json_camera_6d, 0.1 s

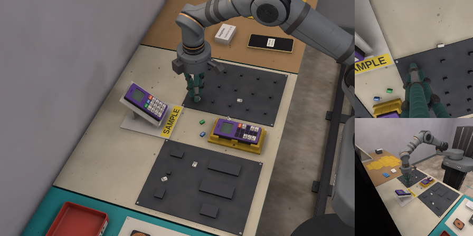R 60 -75 1406, 7 64 76, -13 -75 65, 13. Camera 1830, -7 -65 -76
{"arm": {"position": [0.060, -0.075, 1.406], "rotation": [-0.990, 0.139, -0.032, -0.127, -0.753, 0.645], "gripper": 0.013}}

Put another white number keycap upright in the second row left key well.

{"arm": {"position": [0.068, -0.082, 1.408], "rotation": [-0.996, 0.071, 0.061, -0.012, -0.747, 0.665], "gripper": 0.010}}
